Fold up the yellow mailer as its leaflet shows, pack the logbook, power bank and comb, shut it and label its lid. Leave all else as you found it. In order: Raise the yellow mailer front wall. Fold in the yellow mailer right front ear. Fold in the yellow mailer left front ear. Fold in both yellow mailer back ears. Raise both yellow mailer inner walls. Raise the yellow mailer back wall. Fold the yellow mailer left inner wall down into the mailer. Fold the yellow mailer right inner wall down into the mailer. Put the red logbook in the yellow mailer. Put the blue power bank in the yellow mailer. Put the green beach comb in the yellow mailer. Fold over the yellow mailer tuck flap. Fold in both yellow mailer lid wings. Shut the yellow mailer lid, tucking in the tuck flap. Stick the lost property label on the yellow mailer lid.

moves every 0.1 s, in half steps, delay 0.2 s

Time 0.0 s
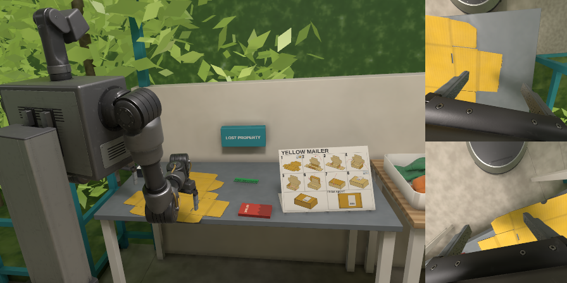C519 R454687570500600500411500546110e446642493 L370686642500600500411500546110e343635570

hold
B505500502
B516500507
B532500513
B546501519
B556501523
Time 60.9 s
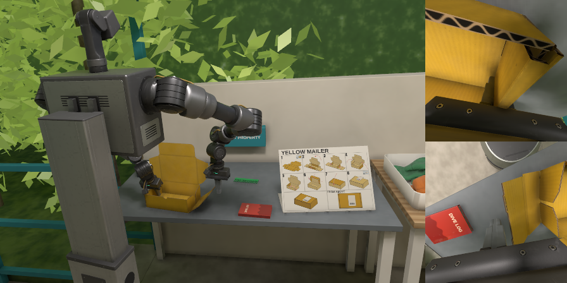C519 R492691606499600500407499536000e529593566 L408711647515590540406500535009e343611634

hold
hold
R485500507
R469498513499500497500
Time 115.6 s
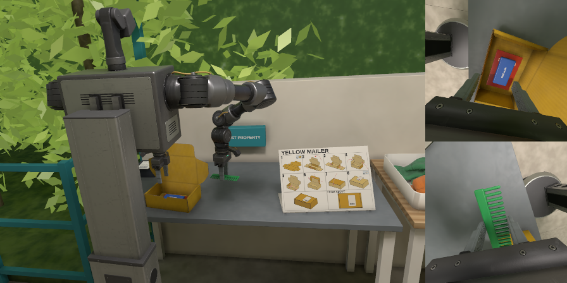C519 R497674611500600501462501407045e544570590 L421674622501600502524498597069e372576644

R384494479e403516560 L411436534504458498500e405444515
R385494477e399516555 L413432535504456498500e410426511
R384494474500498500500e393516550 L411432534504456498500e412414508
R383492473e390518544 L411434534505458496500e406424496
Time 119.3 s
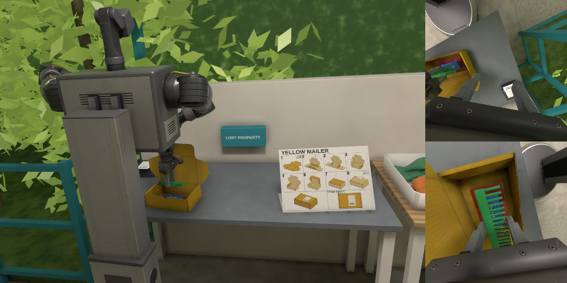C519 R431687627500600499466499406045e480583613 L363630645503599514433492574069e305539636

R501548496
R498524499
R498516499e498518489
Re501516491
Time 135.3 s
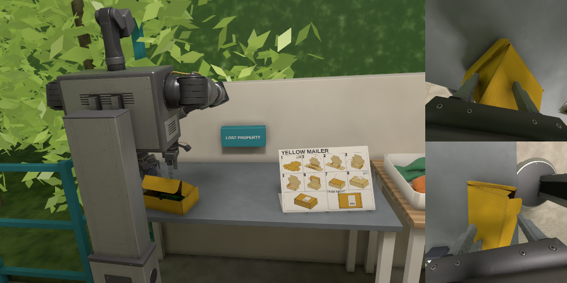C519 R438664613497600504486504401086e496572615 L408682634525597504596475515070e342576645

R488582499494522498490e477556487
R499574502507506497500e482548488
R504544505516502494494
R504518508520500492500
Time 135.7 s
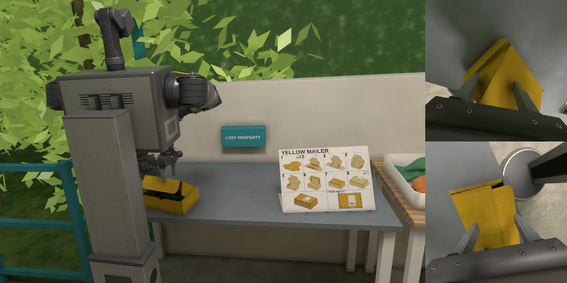C519 R433674613498600496457495410071e488577615 L408682635525597504595474515071e342576645

R503514507520500492495
R504516508518498491500
R504516508516500491500 L499498502500500500512
R504512508511500495500 L494488505
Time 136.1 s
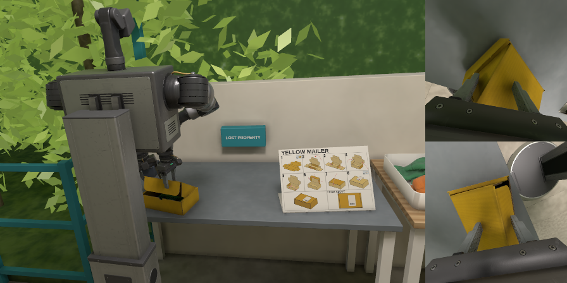C519 R434680614503600507456507410060e484581614 L408682634525597504596475515070e343576645

R504508505 L482472509e484470506
R501512498503500499500 L470440511500498500500
R501520496504500498505 L463414511499492502488
R497526493 L455412513495472504500
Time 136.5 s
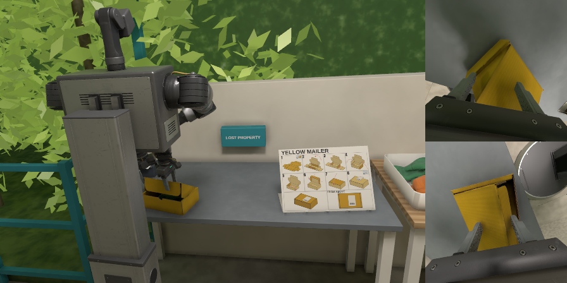C519 R434682615506599514457516411060e481582613 L406680635525597504596475515082e341574646

R498526492497500501500 L449430514491450506500
R497524491493500503497 L449452514490436508500
R493522485494498505515 L454466514490432508500e481464499
R480520479496498519500 L457476514489432509500
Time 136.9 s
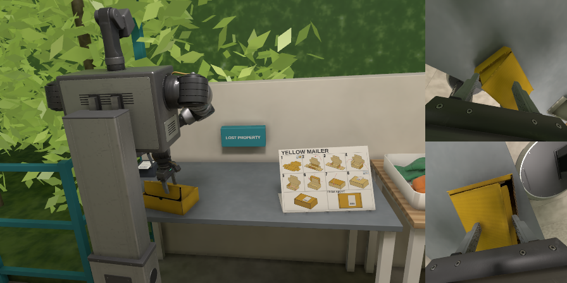C519 R433685614508598516457518412065e479585612 L398664637522597505592477532070e332562647

R470518472497498532500 L458478512489432509500
R476516479494498530500 L459478511489432509500
R486516485489498519500 L457478509490432508500
R495516494 L457478509490434508500
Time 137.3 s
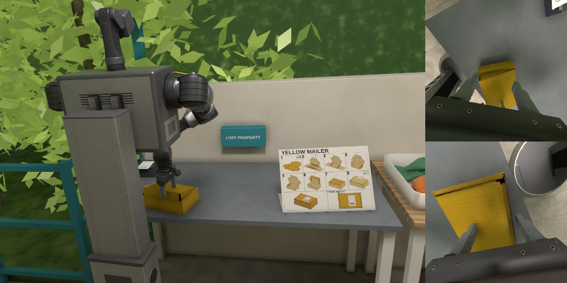C519 R430689611497599514456511411081e485589610 L389659640514599507570485570070e329556646

R495518497e503508495 L454478510490432508500
R497518498e497506498 L455478513489432509500
R498516499 L457478509489434509500
R498514499 L468482507493446507500e488480497
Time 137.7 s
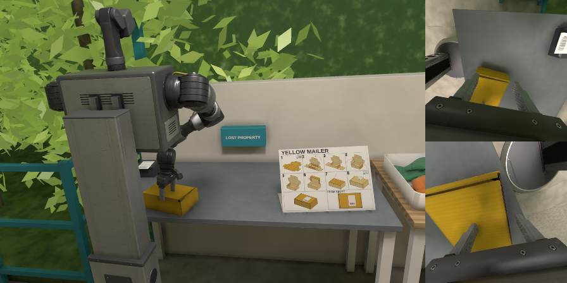C519 R429692609489599510456504410080e489592609 L381654642506600505532494595070e325553645

R500510500 L478488504494462505500
L488494504498480503500
hold
L499500502
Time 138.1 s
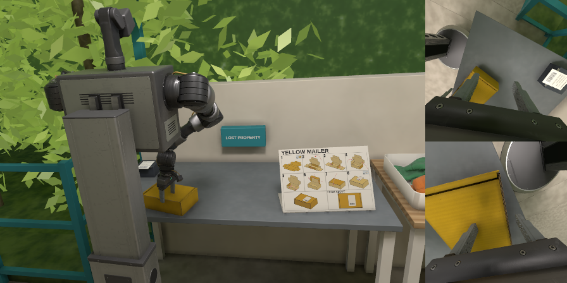C519 R428694609489599510456504410080e488592608 L374651643501600500495500600070e322549644

hold
hold
hold
hold
L501502503
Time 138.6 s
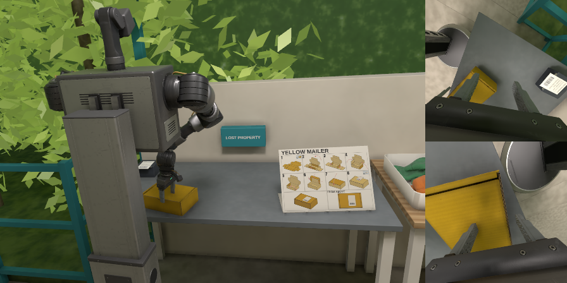C519 R428694609490599510456505410080e488593608 L373650644500600500492500600070e322549644

hold
hold
hold
R501474498 L503516548506504499480
R501444498 L506532594513510499500
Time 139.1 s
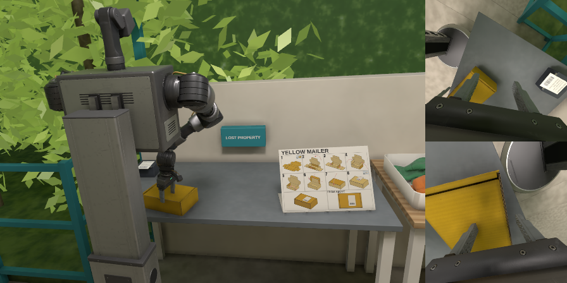C519 R428694609490599510456505410080e488593608 L373651644500600500492500600070e322549644

R499432502 L505542624517514500500
R499448502 L506542625517514500500e529522508
R500472500 L505540624517514500500e535522509
L506540625518514498500e539526510
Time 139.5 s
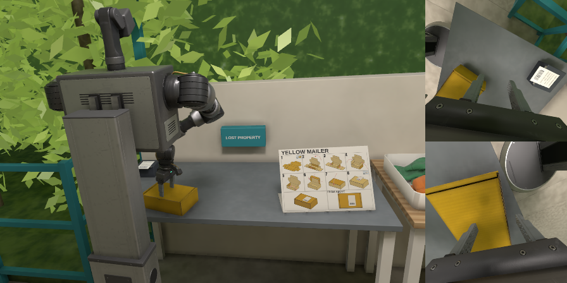C519 R428685609489599510456504410080e490588610 L374657661501600507498493600050e324552645

L506542625520514499500
L506542625520512499500
L506542625520514499500e547556503
L507540621518514498500e552562502
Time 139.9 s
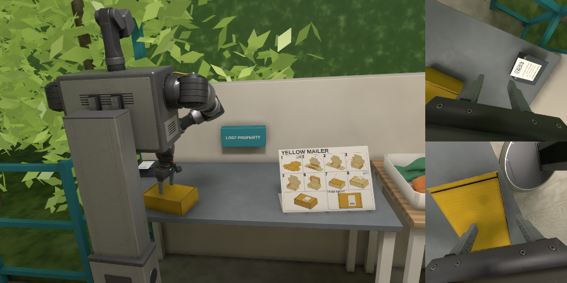C519 R428683609489599509456504410080e490586611 L376665685502598519507481598050e331557647

L505532598516510499500e552550499
L503522570512506501500
L501510537507504500500
L500504514
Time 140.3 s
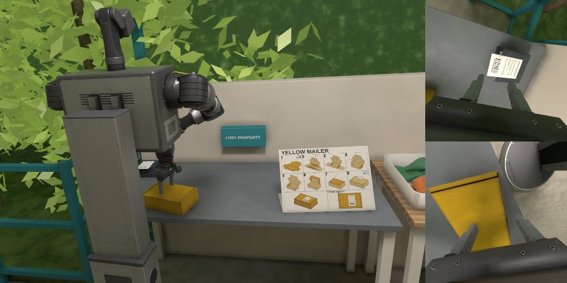C519 R428683609489599509456504410080e490586611 L377672706505596528514472595050e342568647

hold
hold
hold
hold
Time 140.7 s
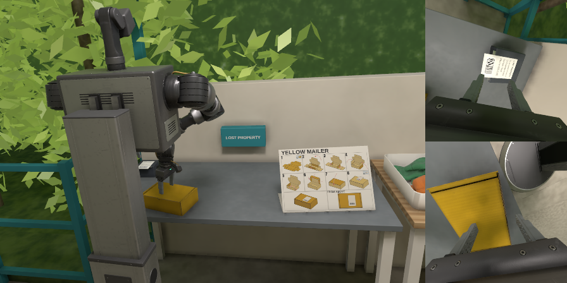C519 R428683609489599509456504410080e490586611 L377673710505595530516470594050e345570647

hold
R502500501 L501500498
L501502498
hold
hold
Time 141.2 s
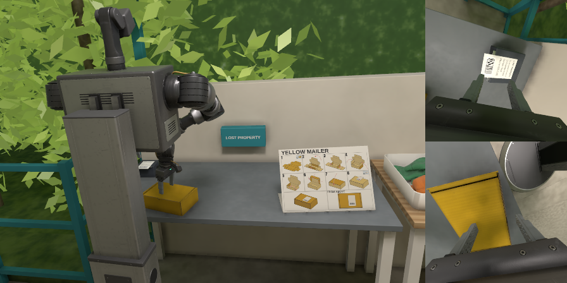C519 R429683609489599509456504410080e490586611 L377673710505595530516469594050e345570647

hold
L500538493513500499500
L500578486524500497500
L499610487524500497500
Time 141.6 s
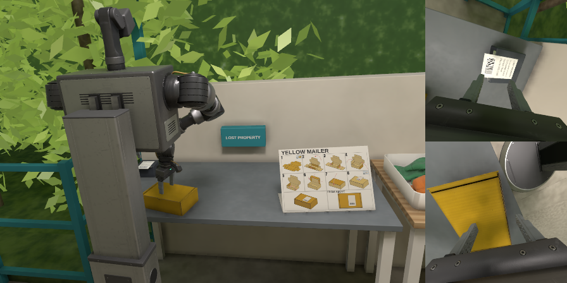C519 R429683609489599509456504410080e490586611 L377673710505595530516469594050e345570647

L498602506517500497500
L500576517
L505542521
L506512519
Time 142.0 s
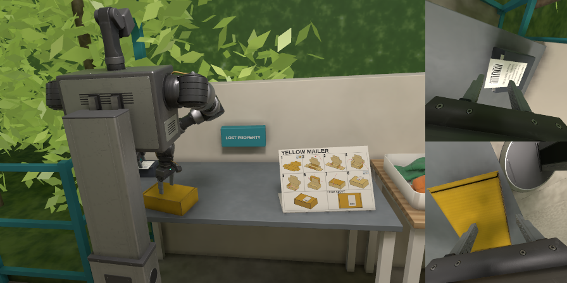C519 R428683609489599509456504410080e490586611 L377690708507590542515457589050e345584643

L504498515
L499488512
L500480507
L502478508
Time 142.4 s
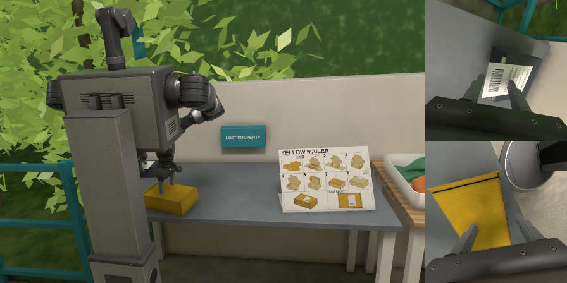C519 R429683609489599509456504410080e490586611 L378695712507590543515456589050e352591640

L502478508
L502480508
L502480508500500500463
L500488500
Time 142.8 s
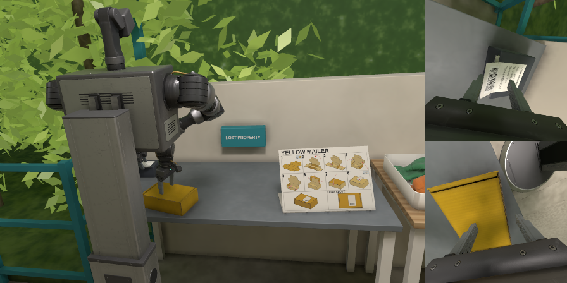C519 R429683609489599509456504410080e490586611 L378691713507590543515456589050e351588641

L498496492
L498504489
L498508492
L501510496
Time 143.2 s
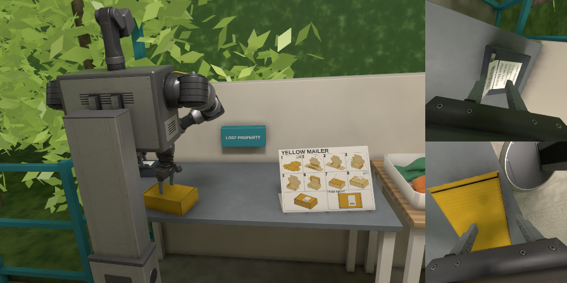C519 R429683609489599509456504410080e490586611 L378689714507590543515456589033e349586642

L502510501
hold
hold
L500500500
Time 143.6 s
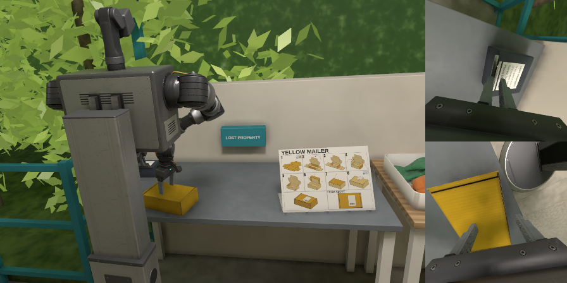C519 R429683609489599509456504410080e490586611 L378690713507590543515456589013e349587642

L498500499502500501487
hold
L500500500500500500500
hold
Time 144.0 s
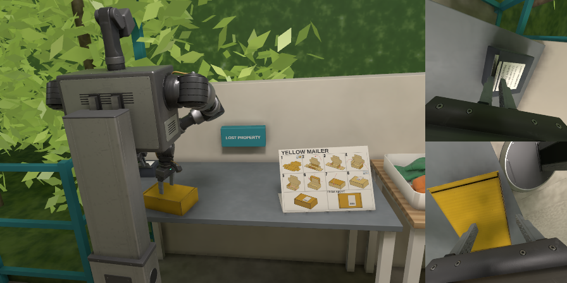C519 R429683609489599509456504410080e490586611 L378691713507590544515456588013e350587642

hold
hold
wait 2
R538474502500510500500e533476505 L501454503
R574450502500520500500e564456505 L504410505
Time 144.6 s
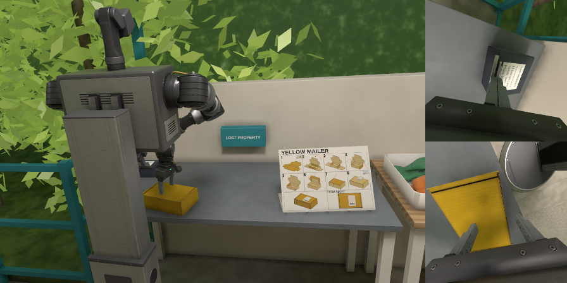C519 R429683609489599509456504410080e490586611 L378691713507590543515456589000e350587642

R600434506499526497500 L507378500
R601436501499526497500 L517388482499502502500
R601438501499526497500 L536418452499506502500
R600438503499526497500 L555454424497508501500
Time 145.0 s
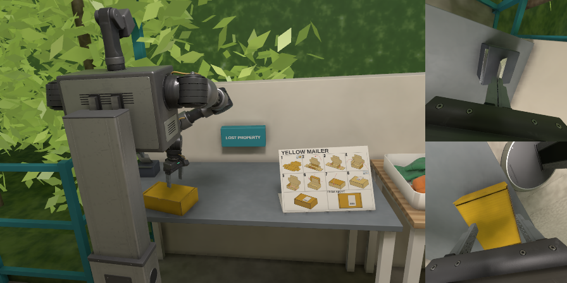C519 R442674610491599510445504416080e501579612 L379675713507590543515456588000e343576645

R598436506499526497500 L566484404497510501500
R598436506499526497500e583432474 L569492402497510501500
R599436505499526497500e583432467 L570496398497510501500
R600438503499524497500e584436458 L570496398496510502500
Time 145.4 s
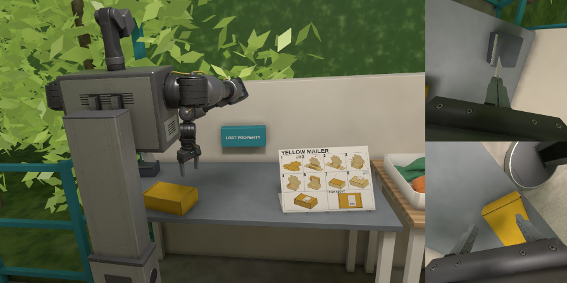C519 R461661610494599512431505427080e518568609 L389666699509590542520457588000e337567647

R600436503501526498500e588436449 L570496398496510502500
R600438503501526498500 L570494398497510501500
R597438503501526498500 L569494399497510501500
R597438503499526497500 L569496399496510499500e559506502
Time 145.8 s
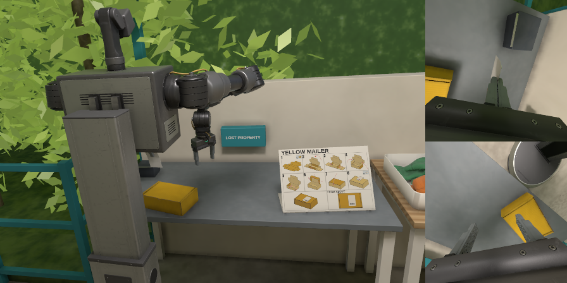C519 R481649611498599513420506440080e535555600 L402665679511591540527459587000e342567647

R599436505499526497500 L571496400497512501500e569506501
R596438505501524498500 L569494399497510501500e576506499
R578450503501520498500 L570494398497510501500e584510494
R556464500501514498500 L570494398497510501500
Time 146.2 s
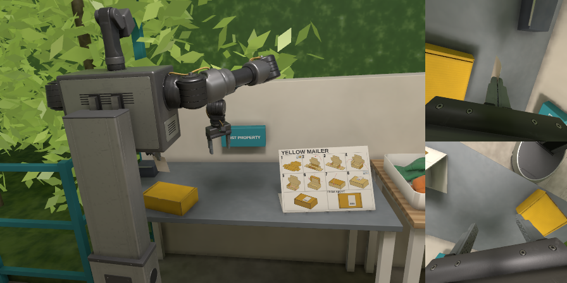C519 R500637611501599513411507455080e550544587 L416664660514592538533460586000e352568648

R529482500 L569496399497510501500
L566496404497510501500
L554496421497508501500
L538498444499506502500
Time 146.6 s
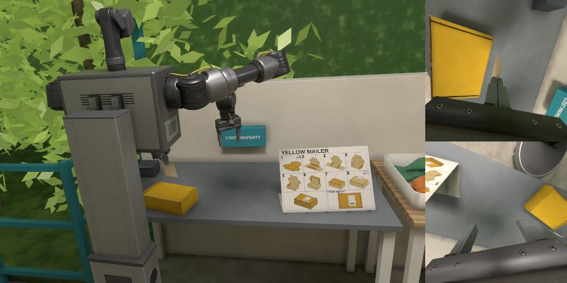C519 R510630611502599514408508463080e557539576 L429663640516592535538461584000e369570646

R500500500500502500500 L520498470
hold
hold
hold
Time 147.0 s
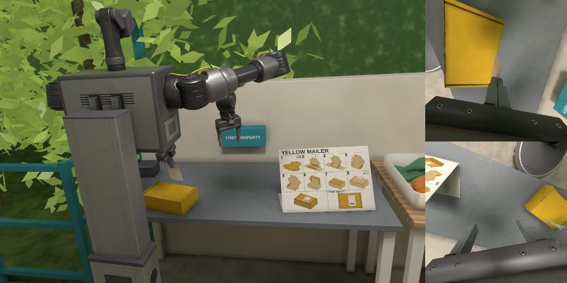C519 R510630611503599514407508463080e557539576 L436662630516593534542462583000e382572642

hold
hold
hold
L497500501
hold
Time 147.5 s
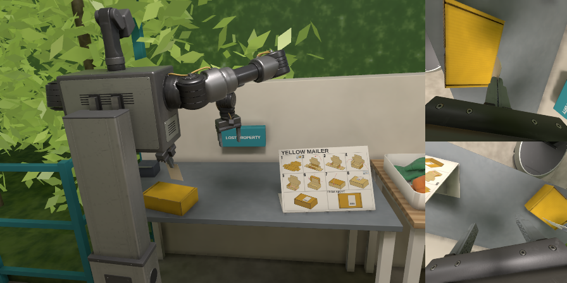C519 R509630611503599514407508463080e557539576 L436662630516593534542462583000e382572642

hold
hold
hold
L512520518498500499500
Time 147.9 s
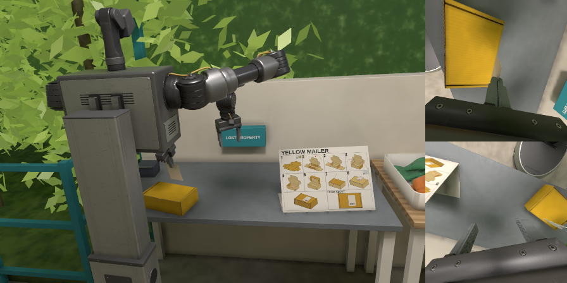C519 R510630611503599514407508463080e557539576 L435662630516593534542462583000e382572642

L521542534e489522498
L517548528e495526494
L504536505
L492522480
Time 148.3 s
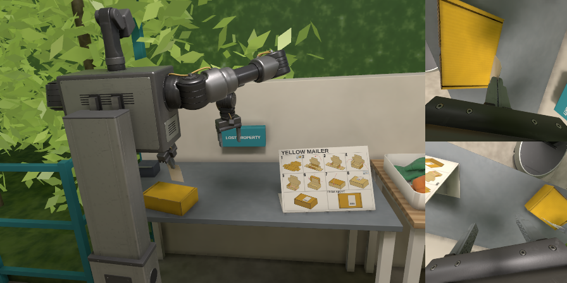C519 R510630611503599514407508463080e557539576 L437666633517593533541463583000e381575642

L485518465
L481516458500500500500
R498498499 L479520456496500502500
L479524459492500504500
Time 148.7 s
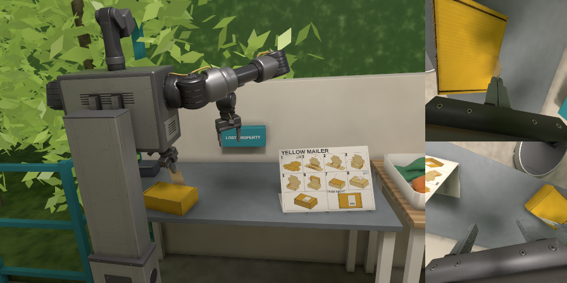C519 R510631611503599514407508463080e557539576 L437672631517593533541463583000e380579641

L482528463487500505500
L484534467485500507500
L485538473483500508500
L490542476479500510500e497518493
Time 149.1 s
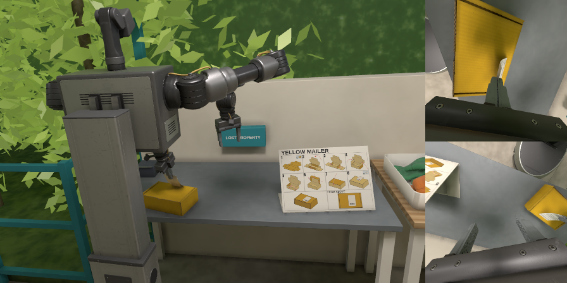C519 R509630611503599514407508463080e557539576 L433676623515595529542468585000e380583639

L492544483478500511500
L497538491482500509500
L496534495484500506500
L498524499489500505500
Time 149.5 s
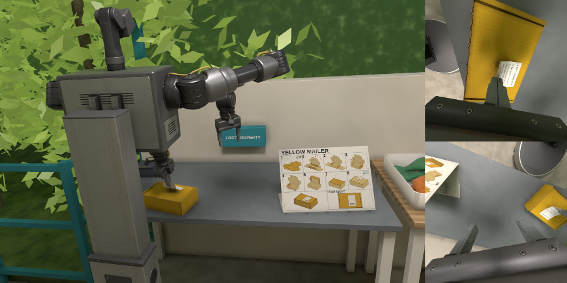C519 R509630611503599514407508463080e557539576 L431684619509598516544481588000e379587638

L498518499492500504500
L501512498
L500510500
L500506500
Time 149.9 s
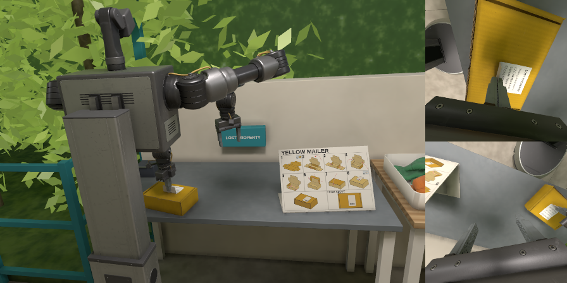C519 R509630611503599514407508463080e557539576 L430689618504600508544491589000e380590636

hold
hold
L500500500500500500540
L500500500500500500540
R500500500 L500500500500500500540
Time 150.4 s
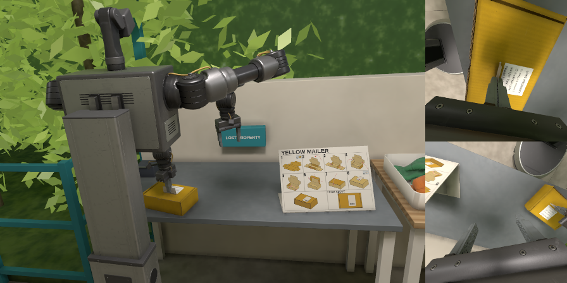C519 R509630611503599514407508463080e557539577 L430690618504600508544491589000e380591636

L500500500500500500540
L498498499500500500540
L498498499500500500540
L499500502500500500540
